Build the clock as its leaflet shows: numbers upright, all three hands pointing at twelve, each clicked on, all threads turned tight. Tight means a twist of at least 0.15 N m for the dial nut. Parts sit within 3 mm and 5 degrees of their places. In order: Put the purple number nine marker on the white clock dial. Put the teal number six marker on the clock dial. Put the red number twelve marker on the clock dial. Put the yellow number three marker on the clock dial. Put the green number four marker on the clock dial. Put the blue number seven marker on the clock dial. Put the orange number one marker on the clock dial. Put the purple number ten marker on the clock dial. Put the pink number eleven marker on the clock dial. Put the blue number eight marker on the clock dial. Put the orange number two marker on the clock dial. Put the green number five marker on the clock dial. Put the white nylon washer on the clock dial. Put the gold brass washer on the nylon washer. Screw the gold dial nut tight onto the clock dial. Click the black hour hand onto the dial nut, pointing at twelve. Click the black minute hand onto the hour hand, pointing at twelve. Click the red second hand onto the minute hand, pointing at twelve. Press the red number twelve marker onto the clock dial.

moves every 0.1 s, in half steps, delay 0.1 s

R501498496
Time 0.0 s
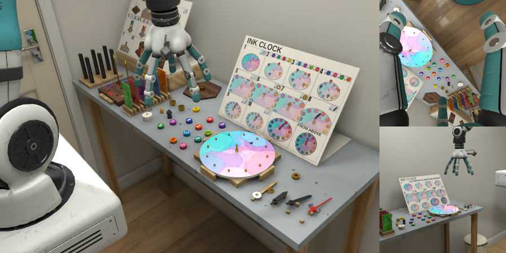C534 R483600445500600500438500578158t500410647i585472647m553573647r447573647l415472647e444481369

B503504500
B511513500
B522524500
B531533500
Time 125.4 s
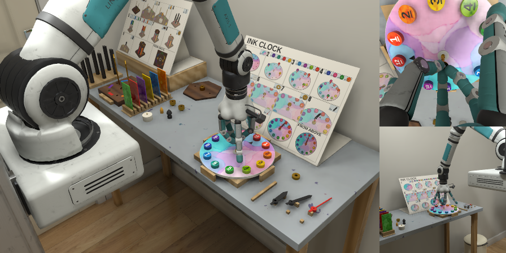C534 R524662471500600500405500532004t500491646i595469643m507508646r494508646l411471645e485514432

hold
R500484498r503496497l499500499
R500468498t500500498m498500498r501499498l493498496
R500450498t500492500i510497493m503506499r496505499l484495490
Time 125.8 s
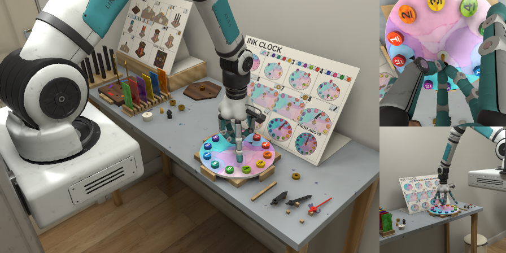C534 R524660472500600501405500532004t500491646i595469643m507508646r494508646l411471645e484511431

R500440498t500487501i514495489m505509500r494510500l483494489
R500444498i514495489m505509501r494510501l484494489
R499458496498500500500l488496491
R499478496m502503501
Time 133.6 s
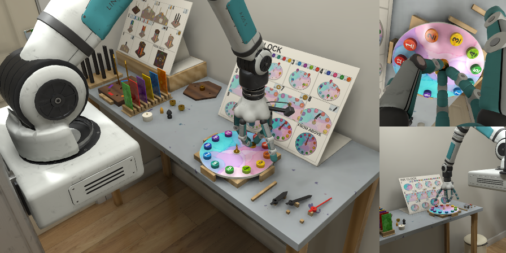C534 R531659466500600500405500470009t500488645i592470644m507511645r492510645l410471645e487512429

R463510525500460502500
R479506512502478500500
R494500501502492500500
Rt500503498i499500500m498497498l501501500
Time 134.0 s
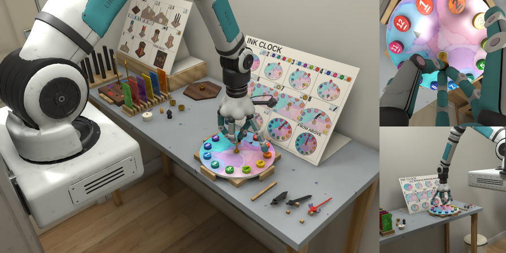C534 R524661471500600500415500448009t500488645i591470645m507511645r492510645l410471645e485513432

Rt500502499m499498499r502498499
R500500498l499500500
R500504498
R498510498
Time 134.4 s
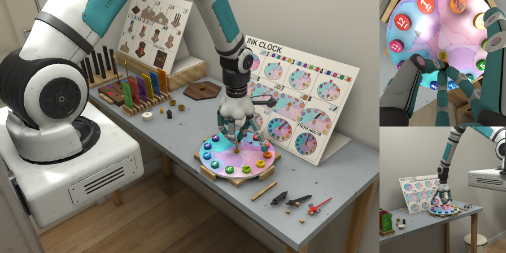C534 R524661471500600500415500448009t500488645i590471645m508511645r492509645l410471645e485513432

R498514498
R500518498
R500518498
R500516498
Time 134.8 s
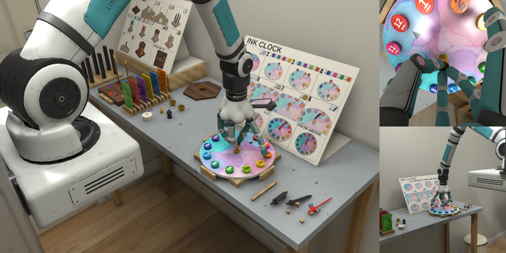C534 R524665471500600500415500448009t500488645i590471645m508511645r492509645l410471645e486516433

R498512498r502498498
R498508498
R498506498i499500500l501500500
R500504498500508500500t500503498
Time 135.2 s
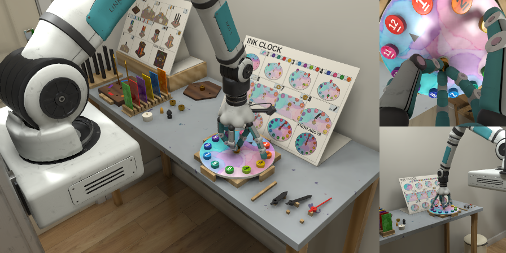C534 R524668471500600500415500448007t500489644i590471645m508511645r493508644l410471645e487518434

R500502498500544500500t500501500i501500499r501500500l499500499
R500502498502582500500t500501500i501500500r501500500
R500502498502600500500t500501500m497497498r501499500l499500500
R498502498500604500500t500502499i499500501m496497497r501498499l501500501
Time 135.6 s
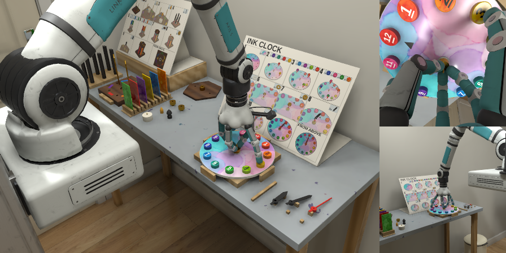C534 R524668471500600501401500486005t500491643i591471644m509510645r495507644l409471644e487518434

R498502498498606500500t500503499
R498502498500606500500
R498502498500606500500m495497498r501499499
R498502498500604500500
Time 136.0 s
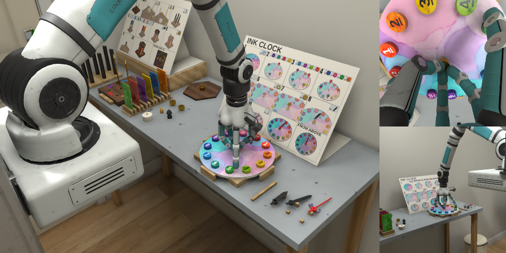C534 R524668471500600500420500560004t500492643i590471645m510510645r495507643l410471645e487518434

R498502498500604500500
R498502498500606500500
R498502498500606500500
R498502498500604500500
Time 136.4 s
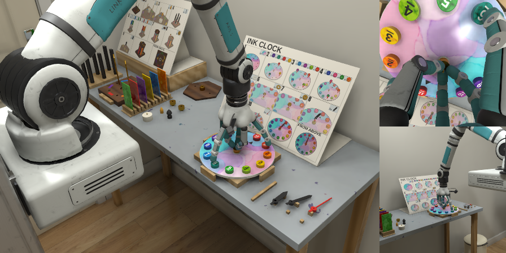C534 R524668471500600500485500599004t500491644i590471645m509509645r495506643l410471645e487518434

R498502498500604500500
R498502498500606500500
R500502500502606500500
R500502498502604500500
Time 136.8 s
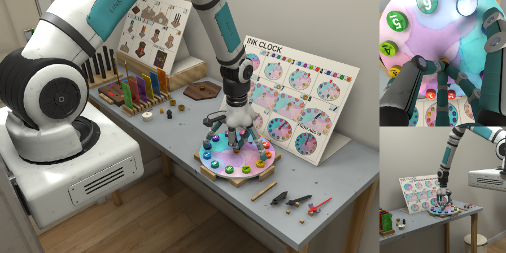C534 R524668471500600500559500581004t500492644i590471645m508509645r495506643l410471645e487518434

R500502498500604500500t500503498m496496497
R500502498500606500500
R500502498500606498500
R498502498500604498500r502499500
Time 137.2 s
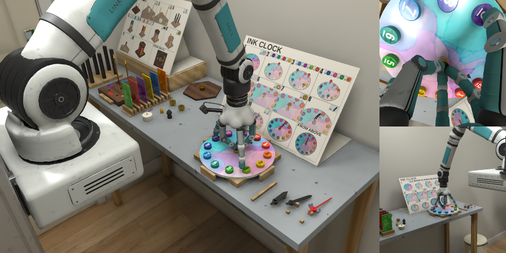C534 R524668471500600500599500516004t500491643i590471645m508509645r495507643l410471645e487518434

R498502498500604500500
R499502496500606500500
R499502496500606500500
R499502496500604500500m494498498
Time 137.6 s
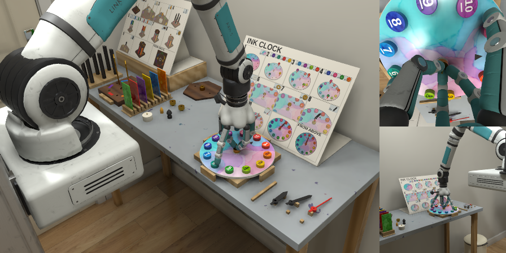C534 R524668471500600500582499442004t500492643i590471645m509509645r495507644l410471645e487518434

R499502496500604500500
R497502495500604500500
R497502495500606500500r501498499
R496502497500606500500m495497497
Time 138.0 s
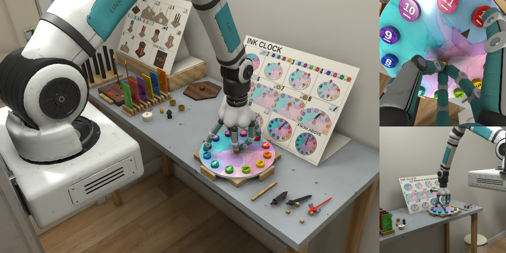C534 R524668471500600500518500402004t500491643i590471645m509509645r496507644l410471645e487518434

R496502497500604500500r500497499
R496502497500598500500
R498502498502562500500
hold
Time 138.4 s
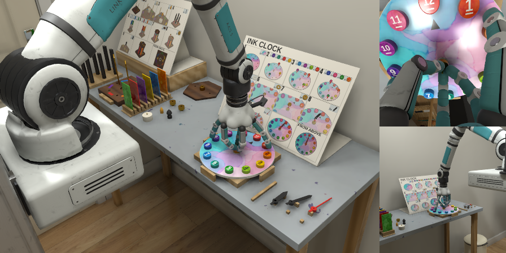C534 R524668471500600500448500414004t500492643i590471645m509508645r496507644l410471645e487518434

R498502498500504500500
hold
Rr500497499
R500498498
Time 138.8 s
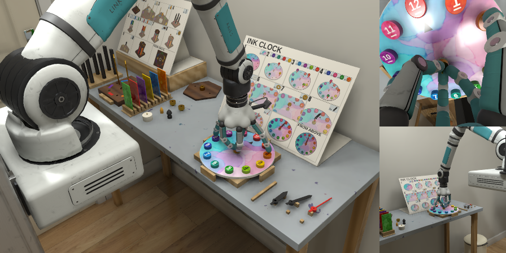C534 R524668471500600500445500416004t500492643i590471645m509509645r495507644l410471645e487518434

hold
hold
Rr500496498
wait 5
Rt500501499m498499499r501498499
R498500498t500499500m500501500r500501500
R498502498
Rt500499500m501501500r499501500
Rt500499500m501501500r499501500
Rt500498500m501502500r498502500
Rt500493501i503499499m504506500r495506501l497499499
R498500498t500486503i513496493m506510501r491511503l487496493
Rt500483504i514496491m504509502r490513504l486495491
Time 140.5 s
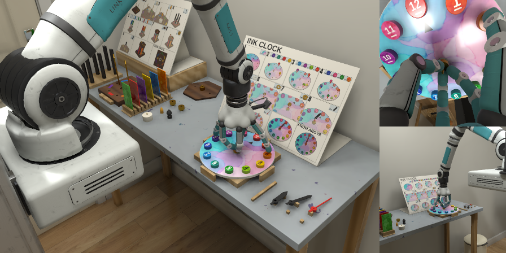C534 R524669471500600500445500417011t500488643i591470645m511512645r493510643l409470645e487518434

Rt500490503i512496492m502505502r490514504l488496492
Rt500498501i508498494m500502501r496505502l492497494
Ri510497492r501500500l490497492
hold
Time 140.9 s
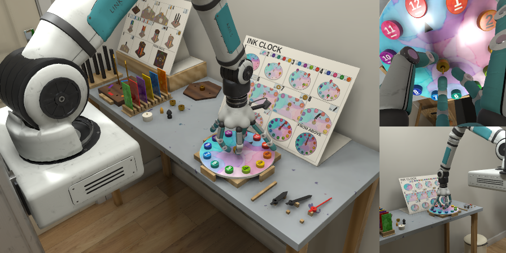C534 R524669471500600500445500417034t500476646i606466636m514519647r484522647l394465635e487518434

Ri506498495l495498495
Rr501499500l497499497
hold
R498494498l497499497
